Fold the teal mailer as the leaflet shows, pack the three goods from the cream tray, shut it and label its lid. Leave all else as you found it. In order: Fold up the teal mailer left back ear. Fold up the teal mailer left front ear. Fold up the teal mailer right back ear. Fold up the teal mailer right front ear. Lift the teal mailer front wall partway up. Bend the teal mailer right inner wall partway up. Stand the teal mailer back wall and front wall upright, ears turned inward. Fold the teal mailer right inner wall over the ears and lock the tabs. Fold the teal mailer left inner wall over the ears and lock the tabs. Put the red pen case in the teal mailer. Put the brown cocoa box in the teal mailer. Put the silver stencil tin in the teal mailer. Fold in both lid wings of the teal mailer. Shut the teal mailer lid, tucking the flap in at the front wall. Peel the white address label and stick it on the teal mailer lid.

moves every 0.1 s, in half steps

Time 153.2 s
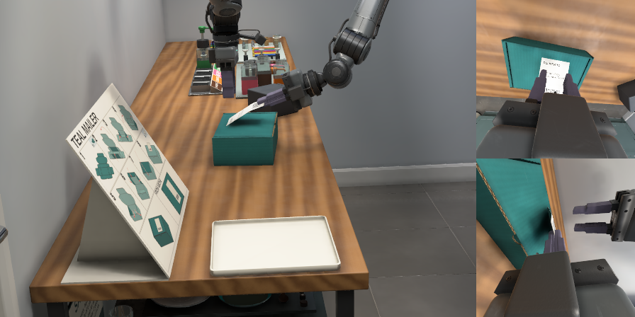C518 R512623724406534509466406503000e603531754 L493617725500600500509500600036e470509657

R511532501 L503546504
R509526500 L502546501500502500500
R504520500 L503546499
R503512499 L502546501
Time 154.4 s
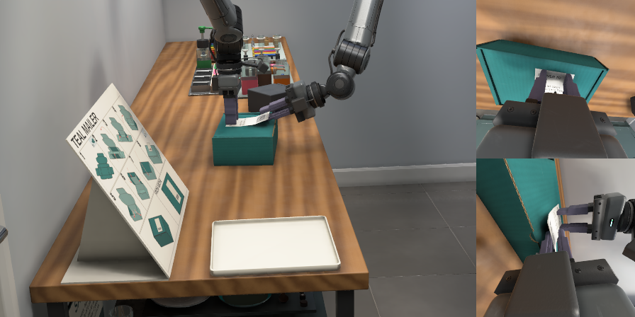C518 R514630724406534509466406503012e595534755 L494634726500600500510500599036e476517663

R503500499 L498506499500500500500
R505498498
R526490497
R547482499499500497500
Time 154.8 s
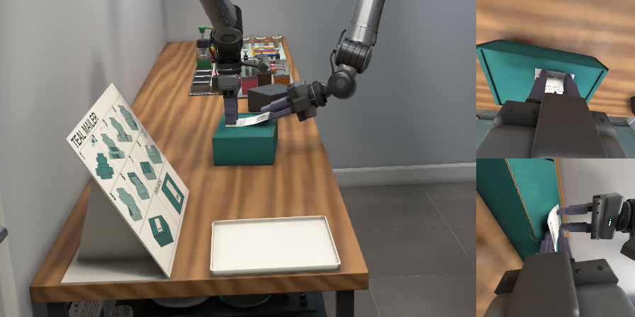C518 R516629723406534509466406503013e598533755 L494634726500600500510500599036e476517663

R554478508499500484500
R543472521499500470500e603458508
R542466533496500467527e603460526 L500504500
R553458561497494474500 L505494498
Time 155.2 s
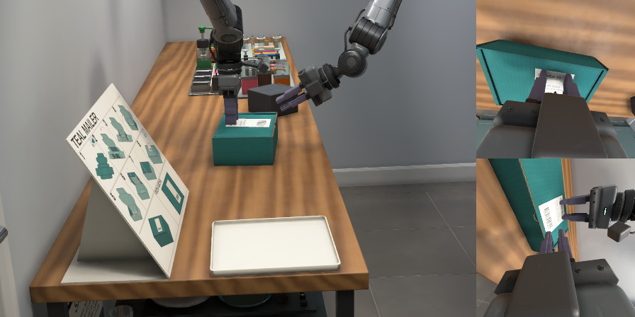C518 R527623727414551508449414505013e619526757 L494634726500600500510500599036e476518663

R556454587499486484500 L517486497
R546460607502482487500 L534492499
R530468617501482489500 L539504497e512508508
R521474621500482491500 L525514499
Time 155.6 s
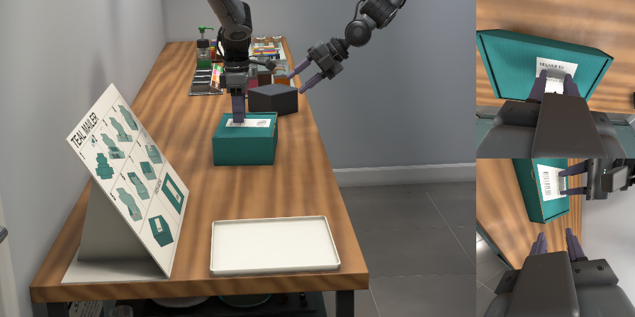C518 R537615749421561498439421498040e639519778 L500633725500600500510500599036e478518663

R518478609500484491500 L509514500
R509488564501490494500 L507496499
R502496519 L517486497
L532490493
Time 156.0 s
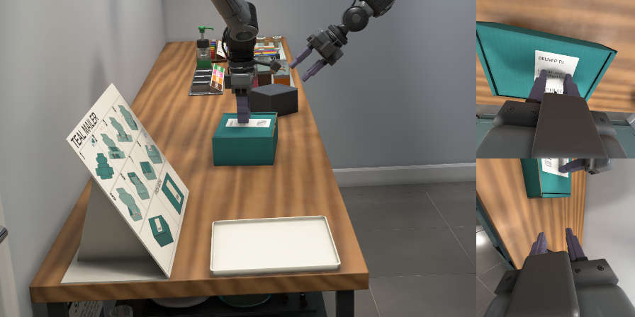C518 R540612764424565491436424493040e645516791 L503633725500600500510500599036e479518664

L540504495
L528514498
L509514500
L505498498
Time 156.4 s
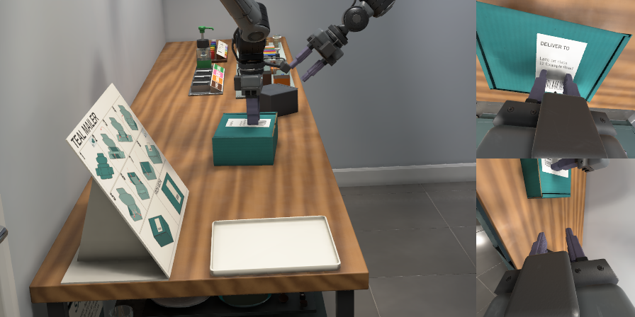C518 R540612764424565492436424493040e645516791 L508634724500600500510500599036e482519665

L514484498
L530488497
L539502497
L528516498
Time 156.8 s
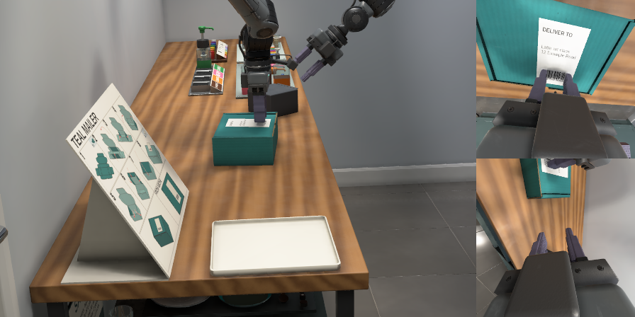C518 R540612764424564492436424493040e645516791 L514633724500600500510500599036e485519665

L509520500
L498514499
L496498498
L493462492e480484481
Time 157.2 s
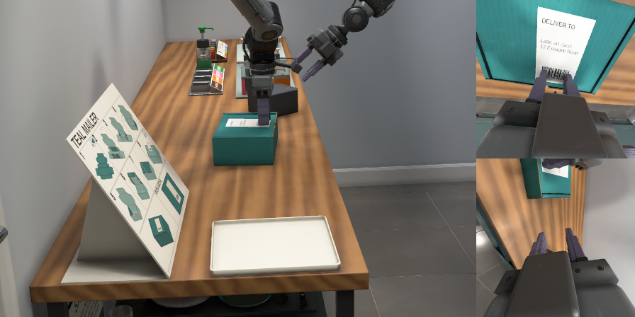C518 R540612764424564492436424493040e645516791 L515635724500600500510500599036e486520666

L488426479500500500524e466464464
L477424451e448446455
L468440429e412446462
L461450421e382452478
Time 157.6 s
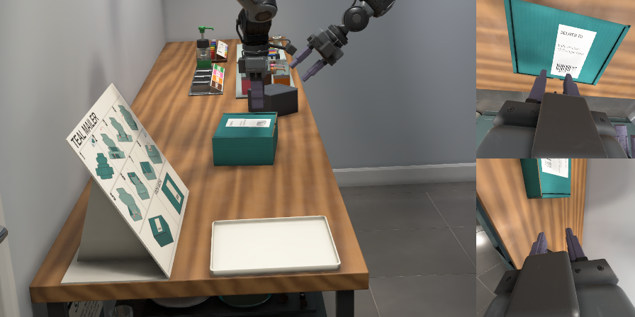C518 R540612764424564492436424493040e645516791 L511620714500600500510500599036e474510658

L459454420e374456494
L462458422e385456504
L467464431e407462508
L479476456e443476508
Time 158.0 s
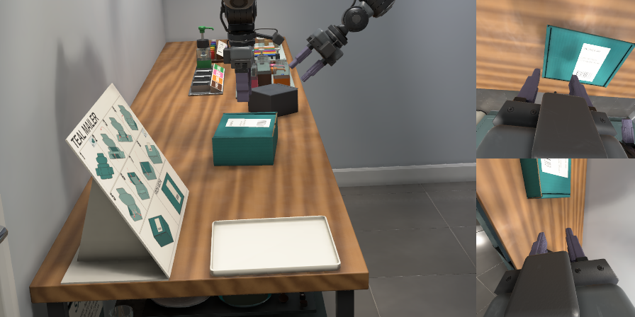C518 R540612764424564492436424493040e645516791 L503612699500600500510500599060e449501658

L491490482e473490505
L498498495
hold
L500500500
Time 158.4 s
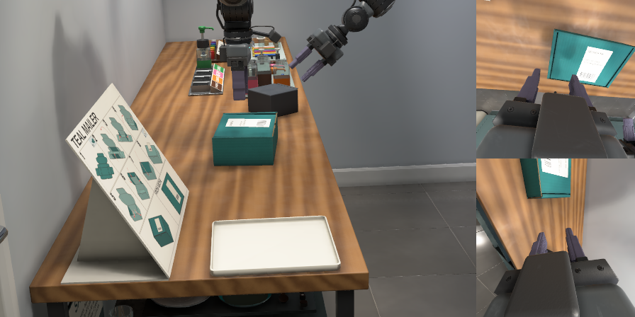C518 R540612764424564492436424493040e645516791 L501609695500600500510500599060e446500659

hold
hold
hold
hold
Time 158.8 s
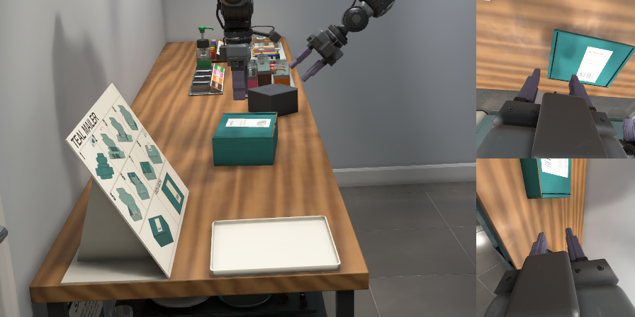C518 R540612764424564492436424493040e645516791 L501609695500600500510500599060e446500659

hold
hold
hold
hold
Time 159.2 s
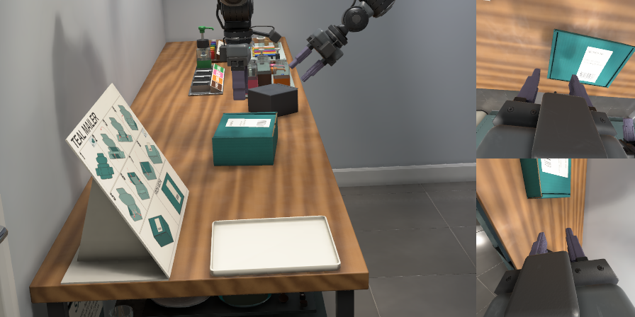C518 R540612764424564492436424493040e645516791 L501609695500600500510500599060e446500659

done
